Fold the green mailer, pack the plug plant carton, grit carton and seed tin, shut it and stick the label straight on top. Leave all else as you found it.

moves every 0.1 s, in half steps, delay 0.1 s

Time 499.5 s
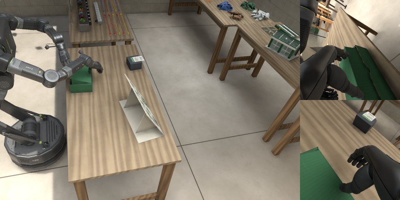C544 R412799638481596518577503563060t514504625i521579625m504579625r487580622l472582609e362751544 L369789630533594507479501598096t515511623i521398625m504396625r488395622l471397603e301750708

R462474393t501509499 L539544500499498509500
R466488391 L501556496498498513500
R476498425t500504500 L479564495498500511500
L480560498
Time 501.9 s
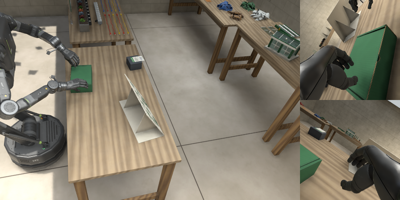C544 R400793572551577538571438533050t515514624i521579625m504579625r487580622l472582609e315762481 L370797647536593502421530553025t515473625i521434626m504433626r488434622l473432609e275767711

R482512427511514466500 L495498543488464492500t501489497i500506498m500505499
R486510432510514471500 L494498537489470495500t500498500i500501500m500501500e464518492
R487512438510514475500 L496500531491474496500t499500500e471516492
R489512446508512478500 L497500532492474494500t499504501e472518491
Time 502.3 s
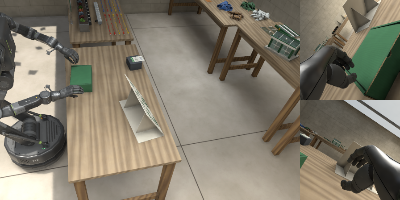C544 R398794558569562538558422521050t515514624i521579625m504579625r487580622l472582609e286780492 L369796655540592503413537532018t515469624i521437625m504436625r488435622l473433609e267771709

R493512468504508488500 L495500535490470493500
L496498541487466494500
R503500499 L496498541487464494500
L497498539487464494500
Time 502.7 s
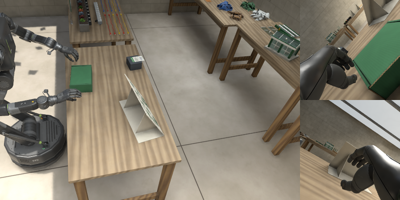C544 R397795554573557537555418518050t515514624i521579625m504579625r487580622l472582609e277787503 L368796663543590505410543508020t515471624i521436625m504436626r488435622l473433609e260776705

L496498541488464492500
L496500538490466493500
L497500525493478495500
hold
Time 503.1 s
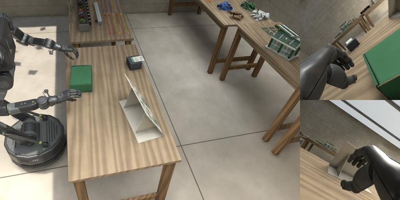C544 R397796554573557537555418518050t515514624i521579625m504579625r487580622l472582609e277787503 L367796670546588508413547485020t515471624i521436625m504436626r488435622l473433609e256781700

hold
hold
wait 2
R502500501 L503500502
R502502504
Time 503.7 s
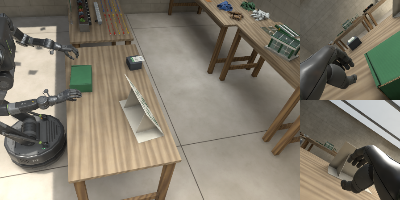C544 R397796554573557537555418518050t515514624i521579625m504579625r487580622l472582609e277787503 L367796670546588509413547484020t515471624i521436625m504436626r488435622l473433609e256781699

hold
R502500501
L502500501
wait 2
Rt500497501i499504501m500495498r500498499
Rt500488501i497513501m500482487r501483493l501491500
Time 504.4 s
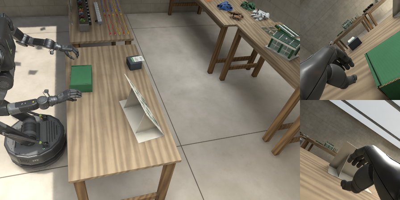C544 R397796554573557537555418518050t515514624i521580625m504579625r487580622l472582609e277787504 L368796670546588509413547484020t515471624i521436625m504436626r488435622l473433609e256781699

Rt500480500i495518500m501470470r501468477l505470491
Rt500478498i495518499m502471457r502464454l507457469
Rt500484498i496514498m502483464r503477453l505467455
Rl502486462
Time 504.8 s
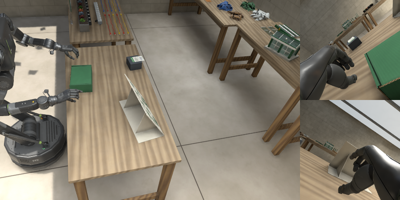C544 R397796554573557537555418518065t515493624i516600625m505546588r490542588l478544591e277787504 L368796670546588509413547484020t515471624i521436625m504436626r488435622l473433609e256781699

Ri500504499m500499492r500500488l500500479
Rm500500497r500501496l500501495
Rl501500498
Rr500500499l501500498 B500497500
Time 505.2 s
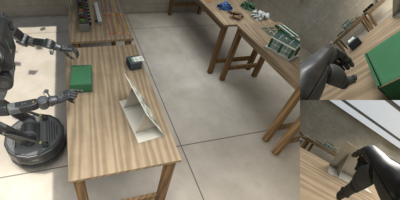C544 R397796554573557537555418518072t515488623i515605624m506544575r490540567l478539562e277787504 L368796670546588509413547484020t515471624i521436625m504436626r488435622l473433609e256781699

B500492500
B499487500
B499482499
B499477499
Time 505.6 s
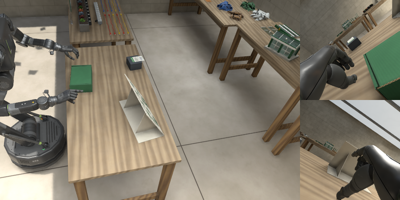C544 R398796551573557536555418518072t515488623i516606624m506544574r490540566l479539560e278787499 L368796667546588508413547484020t515471624i521436625m504436626r488435622l473433609e257781695

B499471499
B499467499
L501500498 B499462499
B498458499
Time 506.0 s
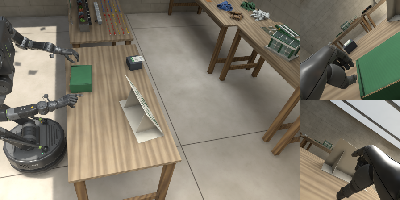C544 R401796538574557536555418518072t515488623i516606624m506544574r490540566l479539560e282787486 L372796655546588508413547485020t515471624i521436625m504436626r488435622l473433609e261781682

B498454499
B498450499
B498446498
B497443498
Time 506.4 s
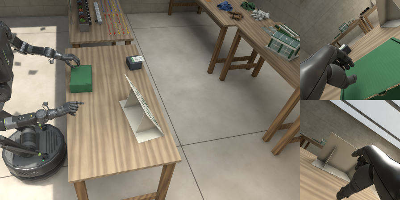C544 R406796518574557536555418518072t515488623i516606624m506544574r490540566l479539560e287787466 L377796635546588508413547485020t515471624i521436625m504436626r488435622l473433609e267781662

B497440498
B498438499
B498435498
B497434498
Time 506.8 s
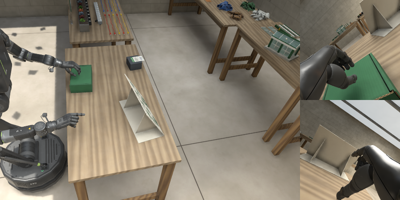C544 R412796493574557536555418517072t515488623i516606624m506544574r490540566l479539560e293787441 L384796610546588508413547485020t515471624i521436625m504436626r488435622l473433609e274781637

B497431498
B497430498
B497430498
B497429498
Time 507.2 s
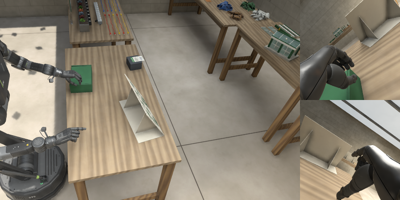C544 R420796464574557535555418517072t515488623i516606624m506544574r490540566l479539560e300787412 L392796581546588508413547486020t515471624i521436625m504436626r488435622l473433609e282781608

B497429498
B497429498
B497431498
B498432498
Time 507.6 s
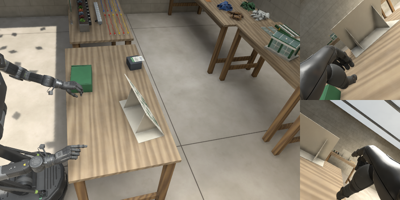C544 R427796434574557535555418517072t515488623i516606624m506544574r490540566l479539560e306787383 L400796551546588508413547487020t515471624i521436625m504436626r488435622l473433609e290781580

B498433498
B497435498
B497438498
B497439498
